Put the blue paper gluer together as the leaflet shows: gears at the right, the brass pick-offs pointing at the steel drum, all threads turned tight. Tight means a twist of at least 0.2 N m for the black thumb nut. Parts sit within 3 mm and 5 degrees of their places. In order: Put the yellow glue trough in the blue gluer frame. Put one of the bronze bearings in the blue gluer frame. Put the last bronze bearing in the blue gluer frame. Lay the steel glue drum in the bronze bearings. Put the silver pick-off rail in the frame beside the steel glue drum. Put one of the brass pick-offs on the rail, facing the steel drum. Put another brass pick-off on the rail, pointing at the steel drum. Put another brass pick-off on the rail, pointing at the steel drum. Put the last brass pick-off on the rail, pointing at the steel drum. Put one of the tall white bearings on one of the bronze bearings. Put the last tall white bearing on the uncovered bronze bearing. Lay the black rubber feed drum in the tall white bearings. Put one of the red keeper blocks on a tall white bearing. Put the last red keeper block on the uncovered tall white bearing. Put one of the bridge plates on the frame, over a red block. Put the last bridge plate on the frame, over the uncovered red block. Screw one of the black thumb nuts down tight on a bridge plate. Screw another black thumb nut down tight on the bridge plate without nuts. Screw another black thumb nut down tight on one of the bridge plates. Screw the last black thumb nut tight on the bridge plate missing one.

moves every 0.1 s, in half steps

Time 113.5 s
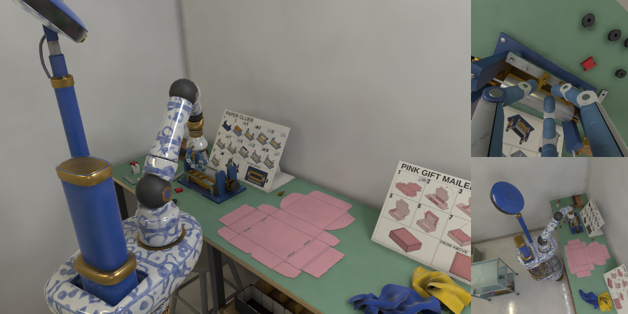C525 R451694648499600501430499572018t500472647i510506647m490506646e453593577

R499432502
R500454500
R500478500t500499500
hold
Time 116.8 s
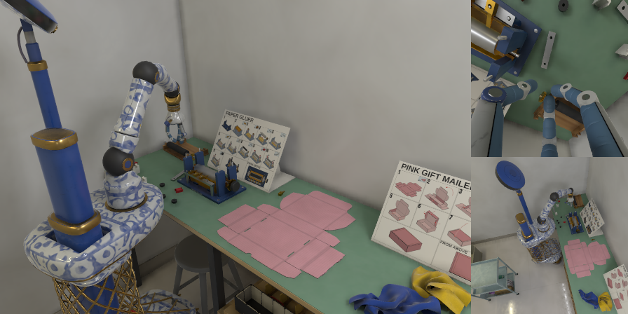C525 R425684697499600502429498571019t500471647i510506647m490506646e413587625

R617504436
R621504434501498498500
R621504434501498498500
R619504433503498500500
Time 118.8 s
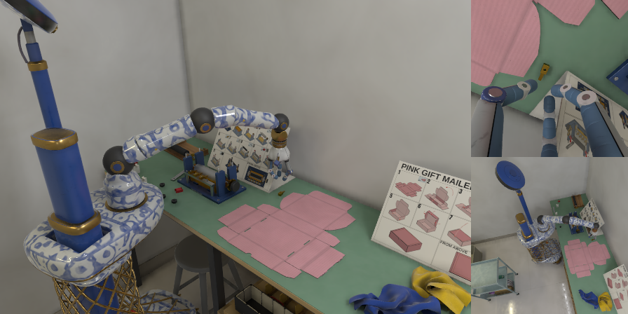C525 R537708634499600509425493566019t500471647i510506647m490506646e464626599

R502572501
R499556502
R499536502
R499516502501500498500
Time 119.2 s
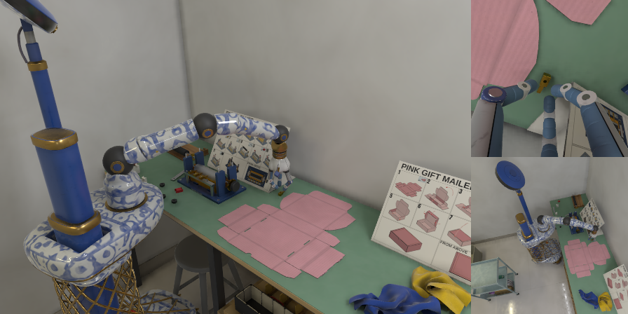C525 R537718634500600509425493566019t500471647i510506647m490506646e465632599

hold
hold
R500500500
R500502500
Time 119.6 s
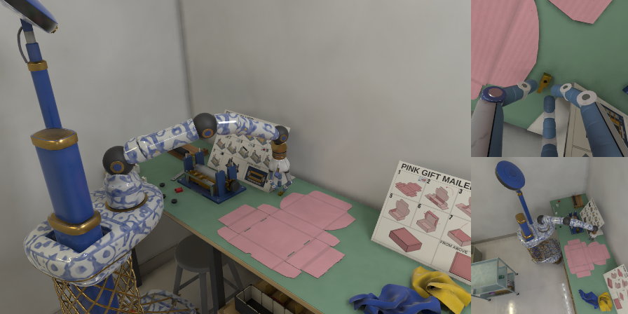C525 R537718634500600510425494566019t500471647i510506647m490506646e465632599

R497512500498498499500
R496522499
R496526499498498499500
R498526499
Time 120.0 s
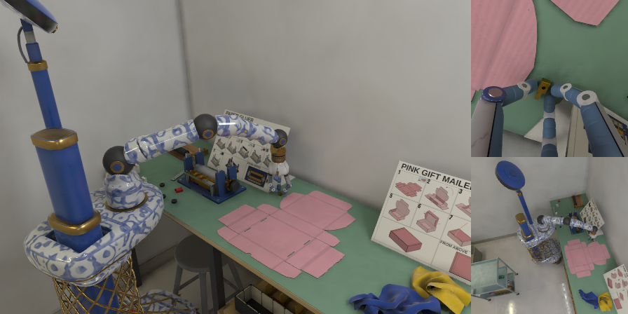C525 R536723634501600509424495565019t500471647i510506647m490506646e466633599

R500520500
R500512500
R500504500
hold
Rt500501500
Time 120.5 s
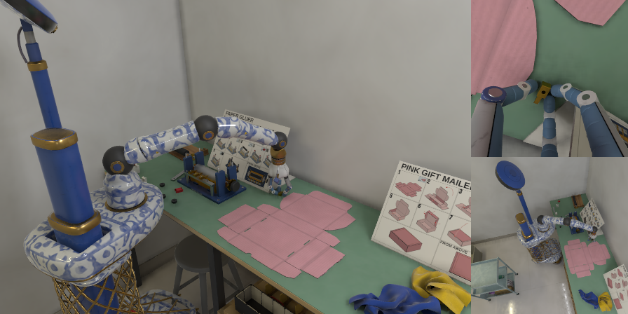C525 R537725634501600508424495565018t500472646i510506647m490506646e466634599

hold
Rt500502500
hold
R499500502
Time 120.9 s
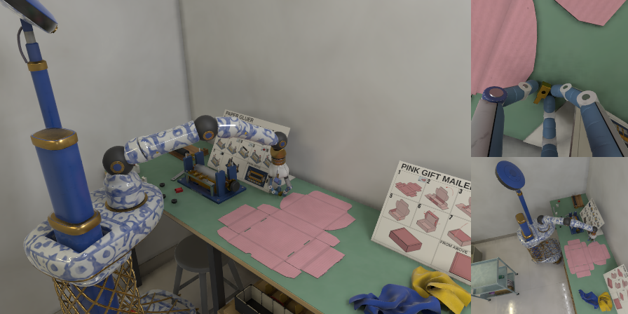C525 R537725634501600508424495565018t500473646i510506647m490506646e466634599

hold
Rt500499500
Rt500498500
Rt500497500
Rt500502500i498499500m502499500
Rt500504500i496498500m504498500
hold
Rt500504500i495497500m504498500
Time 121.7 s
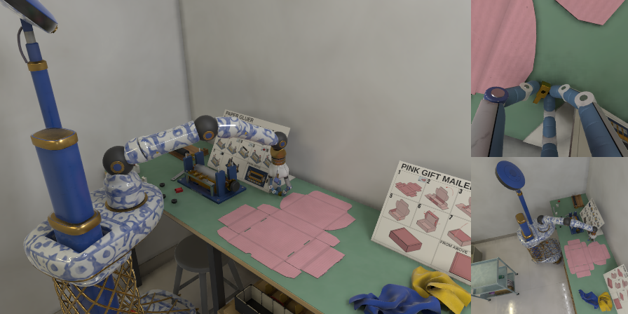C525 R537725634501600509424495565012t500475646i507504647m492505647e466634599

Rt500502501m504497500
Rt500502499i496497497m504498497
Rt500505498i493496495m507496495
R500498500
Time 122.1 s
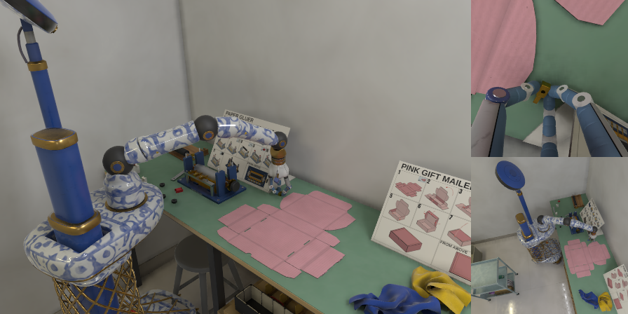C525 R536725634501600509424495565010t500476646i506503647m493503646e466634599

R500488500t500507498i492496496m508496496
R500474500
R500454500t500506498
R500436500
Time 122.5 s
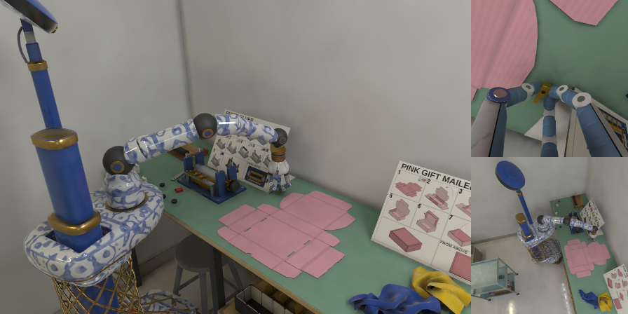C525 R537720634501600509424495565009t500477646i505503647m493504647e465631599

R500424500
R498422499
R490424500
R473428503499502502500
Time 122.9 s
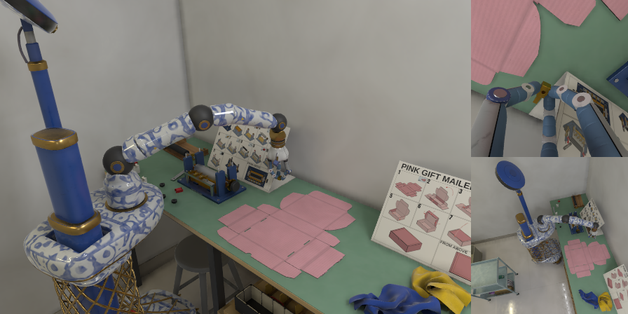C525 R536703634501600509424495565009t500477646i505503647m493504647e462622598

R442436505499504502500
R409448506502506501500
R387456507502508501500
R377464507499510502500
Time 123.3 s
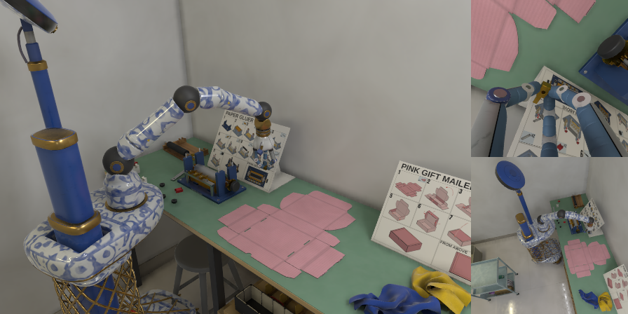C525 R518692636502600509427495569009t500477646i505503647m493504647e450602594

R371468508499510502500
R370468510500510503500
R370474510500508503500
R370482510499508504500
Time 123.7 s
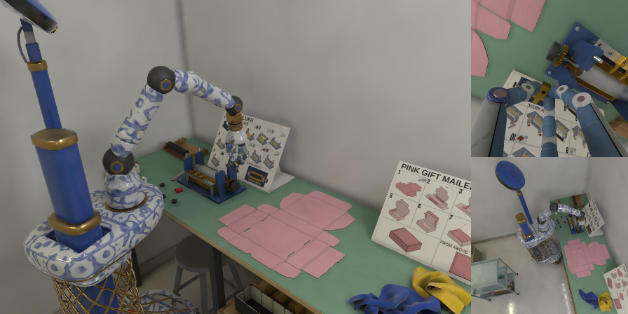C525 R494686638503600509432495573009t500477646i505503647m493504647e430584593

R370492510498510503500
R374504511499510502500
R393526509500508503500
R417546507500506503500
